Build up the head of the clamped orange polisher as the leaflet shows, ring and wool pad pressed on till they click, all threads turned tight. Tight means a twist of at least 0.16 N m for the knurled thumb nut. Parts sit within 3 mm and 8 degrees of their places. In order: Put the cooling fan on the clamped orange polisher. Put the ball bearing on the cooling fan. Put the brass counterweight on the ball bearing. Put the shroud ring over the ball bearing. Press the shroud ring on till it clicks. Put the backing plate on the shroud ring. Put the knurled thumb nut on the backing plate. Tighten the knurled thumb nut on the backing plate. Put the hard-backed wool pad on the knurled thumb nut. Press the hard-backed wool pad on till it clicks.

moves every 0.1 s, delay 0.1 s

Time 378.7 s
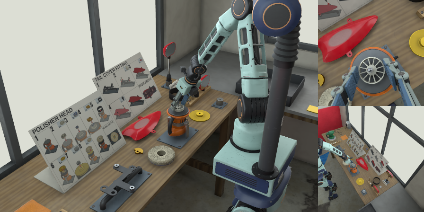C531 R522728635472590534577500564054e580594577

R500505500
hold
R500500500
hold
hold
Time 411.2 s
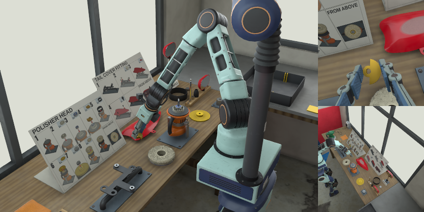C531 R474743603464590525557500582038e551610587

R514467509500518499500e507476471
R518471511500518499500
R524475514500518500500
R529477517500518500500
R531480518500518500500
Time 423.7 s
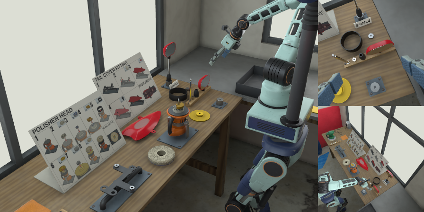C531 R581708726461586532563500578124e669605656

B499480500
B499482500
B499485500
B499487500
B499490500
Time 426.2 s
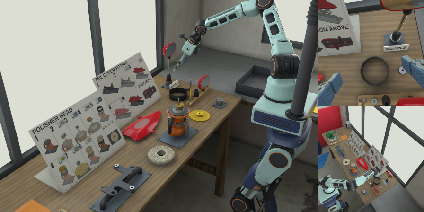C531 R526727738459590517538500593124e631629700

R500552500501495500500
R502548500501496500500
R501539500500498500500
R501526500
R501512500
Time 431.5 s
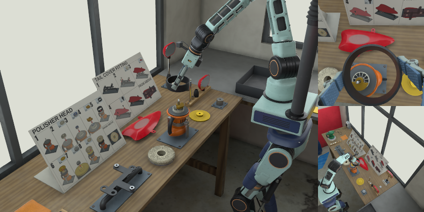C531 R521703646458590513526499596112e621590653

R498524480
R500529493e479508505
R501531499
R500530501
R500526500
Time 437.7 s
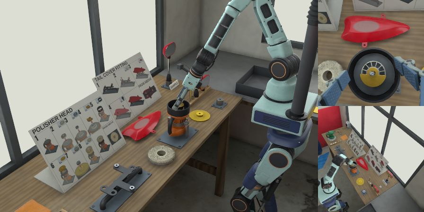C531 R521725635457589512526500597104e603595651

R501492500
R500492500
hold
hold
hold
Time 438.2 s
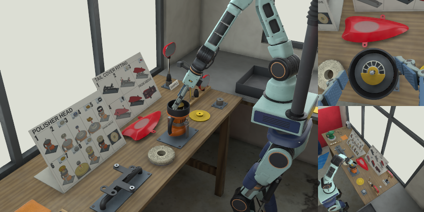C531 R522722635458590512526500597104e605594650

R501487500
R503473500500501500460
R509460499500503500460e535484486
R516458500500506500460e542482478
R524475513499508500463e536485476
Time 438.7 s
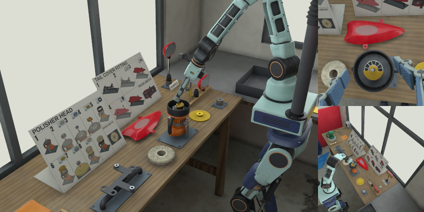C531 R524710635458590513529500596090e615589646

R529498528499509499500e524491481
R527516537500509499500e510497492
R525524540500508500500e501501503
R524526540500508500500
R524526540500508500500
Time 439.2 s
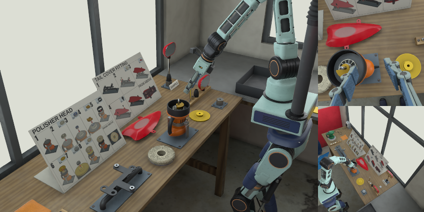C531 R538713652460590519543500590059e626585639

R524526541501508500500
R524526540501508500500
R523527538500508499500
R522531536500509499500e496517545
R517539529501509500500
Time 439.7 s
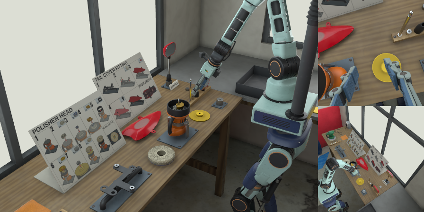C531 R550728674464590524556500583059e621588649

R510546518501508500500
R503548507501507500500
R500547501501506500500
R499537499501504501500
R500526500
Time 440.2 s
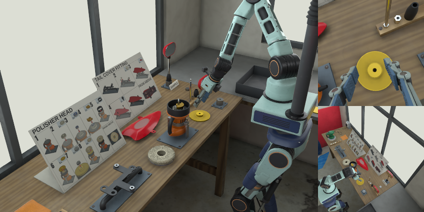C531 R554752681468590529567500574059e614610681

R500512500
hold
hold
R501507500
R502515501
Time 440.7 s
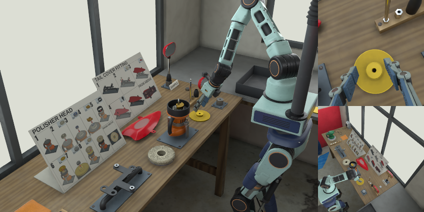C531 R554757681467590530567500574059e612618688

R502517501
R501514500
R500512500
R500510500
R500506500
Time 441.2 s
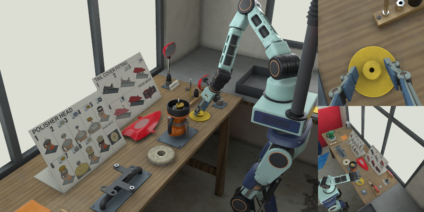C531 R555765681468590530567500574059e610627693

R500502500
hold
hold
R500500500500500499470
hold
hold
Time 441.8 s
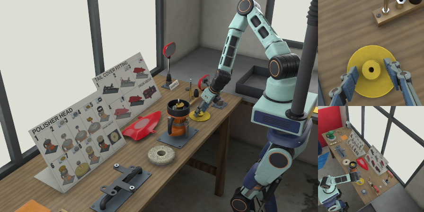C531 R555766681468590530567500574058e609628694

hold
hold
hold
hold
hold
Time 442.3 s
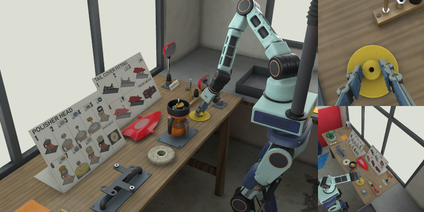C531 R555766681468590530567499574039e609628694

R500487500
R500473500500499500500
R501461500500498500500
R500454500500497500500
R499450499500495500500
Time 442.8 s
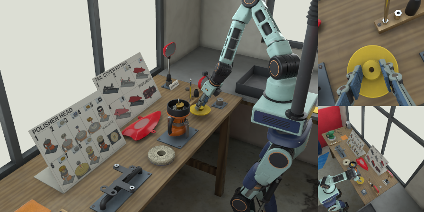C531 R555754681468590529566499575039e613617687

R498449497500494500500
R494451491499494500500
R490455485500494500500
R484462481500494500500e505475442
R481469478500495500500e509486464
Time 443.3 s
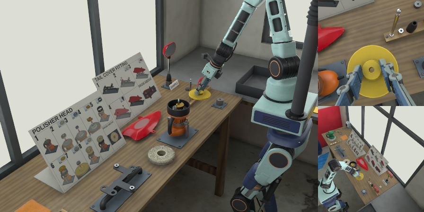C531 R552728676464590525557500582039e621591654

R480472475500495500500e514492482
R480471472500494500500e516494487
R477468469500494501500e515494486
R477468467499494500500e512495486
R476468467499493500500e509496487
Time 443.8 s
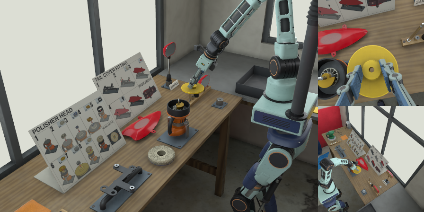C531 R541711661462590522549499587039e628585640

R476469467499493500500e507498494
R476468468499494500500e506501506
R476467468500494500500e504502510
R477476470500493501500e496502510
R479497472500492501500e485504512
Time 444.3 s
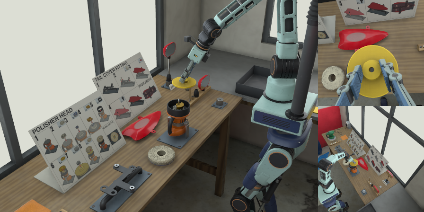C531 R529694642460590517538499593039e631584638

R484518478499491501500e477506514
R491534488499492501500e474508514
R498539497499495500500
R500533500500497500500
R501522500
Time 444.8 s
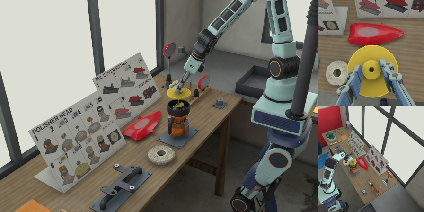C531 R523707635458590511526500597039e620588645

R502510500
R501503500
hold
hold
R500500500
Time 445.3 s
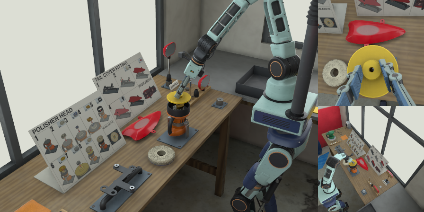C531 R523711635458590511525500597039e616589646

R500502500
R499505500
R499506500
R500505501
R501505500
R500505500
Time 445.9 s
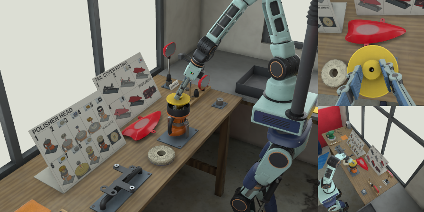C531 R523713635458590511525500597039e614590647

R500506500
R500506500
R501506500
R501505500
R500505500
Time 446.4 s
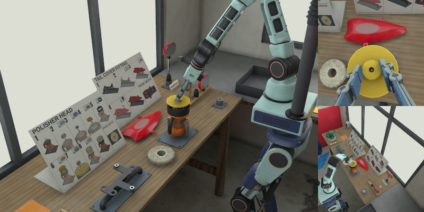C531 R523716635458590511525500597039e611591647

R500505500
R500505500
R500506499
R500506499
R500505500
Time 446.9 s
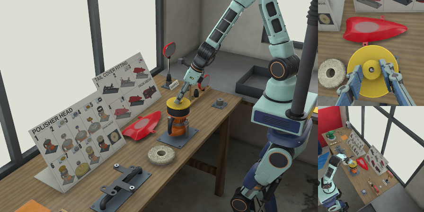C531 R523719635458590511525500597039e609592648

hold
R500500500500500500500
hold
hold
hold
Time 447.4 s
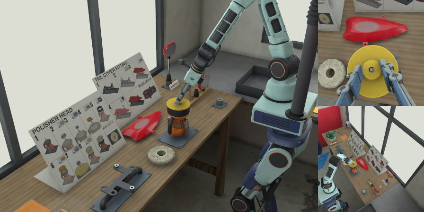C531 R523720635458590511525500597039e608592647

hold
hold
R500500500500500500517
hold
hold
hold
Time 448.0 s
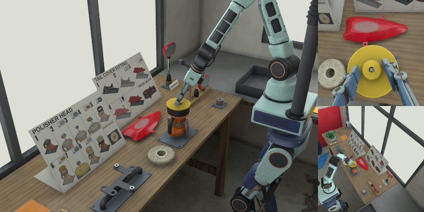C531 R523720635458590511525500597056e608592647

hold
hold
R500487500499499500500
R500473501499499499494
R499462506500496498500e529493507
R498462511499493496500e528499519
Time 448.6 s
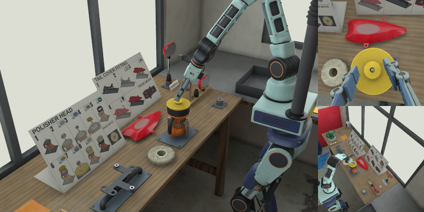C531 R523710636458590510522500597050e616589648

R497478528499492496500e518509534
R495499543499491496500e506519548
R494512551499491495500e499526551
R494514552500491495500
R495514552500492496500
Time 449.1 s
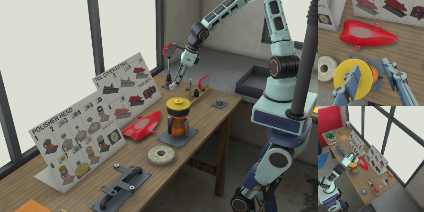C531 R520707657465594502506500600050e620599671

R496514552500492496500
R497514551500492496500
R498513551501491496500
R501513551501491496500
R503513551501492496500
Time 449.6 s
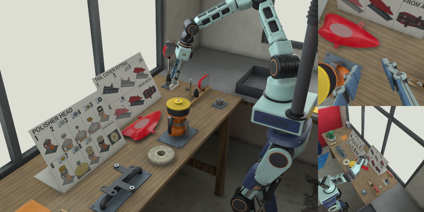C531 R518714682472596497491500600050e620613687

R506513552501492496500
R509513551502492496500
R513513550502492496500
R515512550502491496500
R516511550502491496500
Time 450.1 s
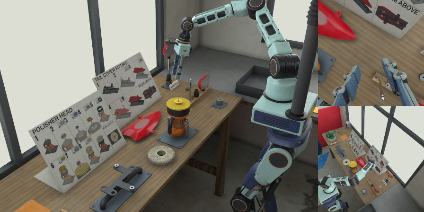C531 R524721713481598495474500596050e620631699

R518511548502492496500
R520512549502492496500
R520512549502492496500
R519511548502492496500
R519512548502492496500
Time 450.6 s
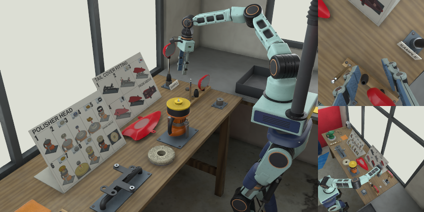C531 R532727737488599495460500592050e619640703

R518515546502491496500
R516521542503491495500
R512533531503491495500
R507544518503491496500
R502549508503491497500
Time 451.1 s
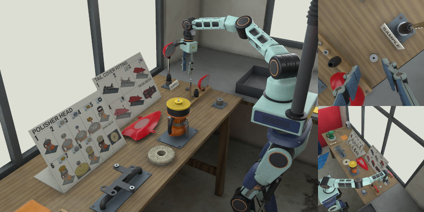C531 R541740758497600496446502584050e611656705

R500548503503493497500
R499538500503496498500
R499525499
R500512499
hold
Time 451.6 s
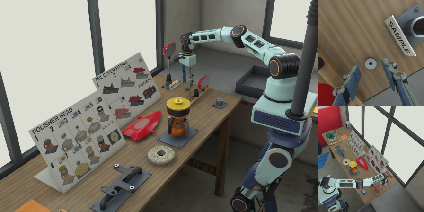C531 R541760759501600499439501579050e606668705

hold
hold
R501506501
R502512502
R502514501
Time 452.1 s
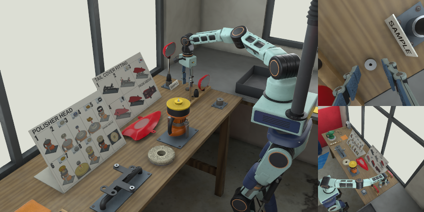C531 R541762760500600500439500579050e606669705

R501513500
R500512500
R500510500
R501506500
hold
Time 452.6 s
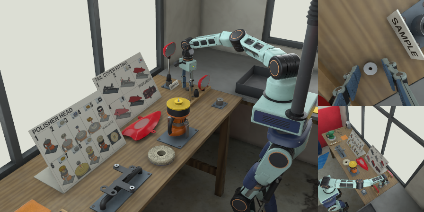C531 R542768760500600500439500579050e605673705

hold
hold
R500500500500500500469
hold
hold
hold
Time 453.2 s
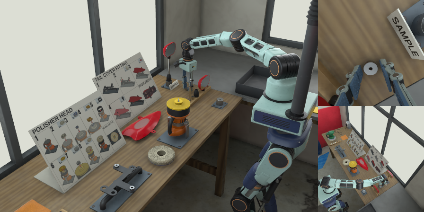C531 R542768760500600500439500579030e606673705

hold
hold
hold
hold
R500488500
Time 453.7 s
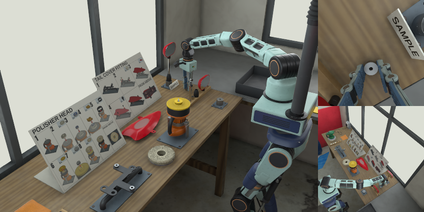C531 R542768760500600500439500579029e606673705

R500474500500498501500
R500459501500494501500
R500452500500490500500
R499449499500487499500
R499451496499484499500
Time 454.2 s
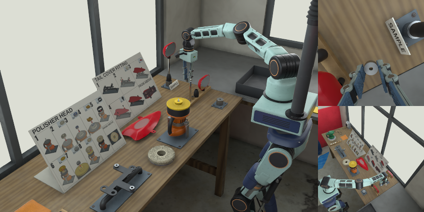C531 R542750760499600501430499572029e609663706

R496457489499483500500
R492464481499482500500
R488473471500482500500
R484482462500482500500
R482488456499483499500
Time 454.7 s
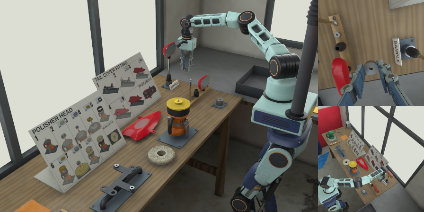C531 R537730747499600501409499542029e614647704

R481490453499482499500
R480491452499482500500
R480491453499483500500
R480491453499483500500
R481492453499482500500
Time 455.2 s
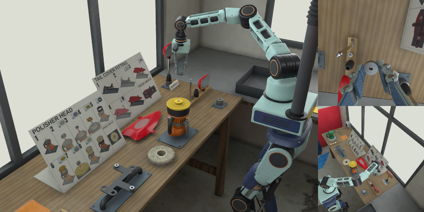C531 R528725724500600501401500513029e612641701

R483491452499482500500
R485490451499482500500
R487491449499482500500
R490490450500482500500
R493490449500482500500
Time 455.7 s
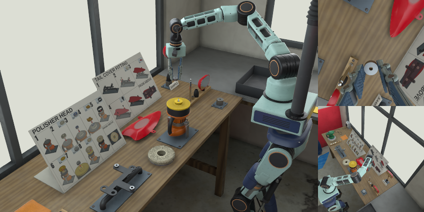C531 R520720694499600501403500476029e607634696

R495490449499482500500e492495494
R498490449499482499500
R500491450499483499500
R502490450499483500500
R504489448499482500500
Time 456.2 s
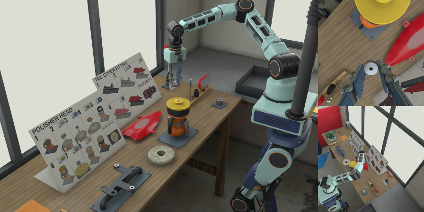C531 R519715669500600501415500448029e604630693

R505489449499483499500
R504490449499483499500
R504491452500483500500
R504493456500484500500
R503500469499489500500
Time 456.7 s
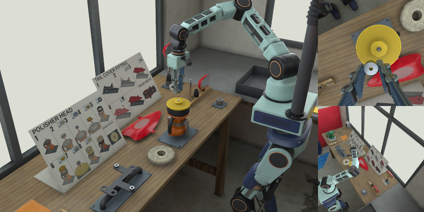C531 R522709642499600501436500423029e598626687

R502508482499494500500
R500508493
hold
hold
hold
R500501500
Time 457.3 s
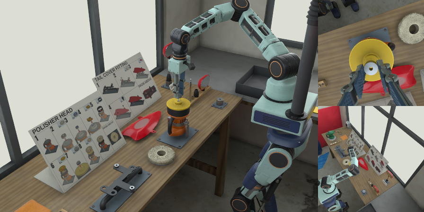C531 R523711635499600500442500418029e595626685

R500503500
R500505499
R500506499
R500506500
R500505500
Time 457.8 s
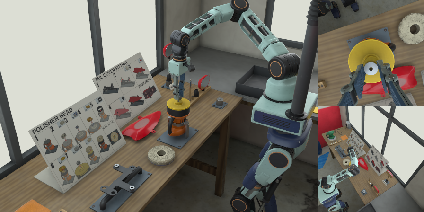C531 R523714635499600500442500418029e594627685

R499505500
R500506500
R500504500
R500500500
hold
hold
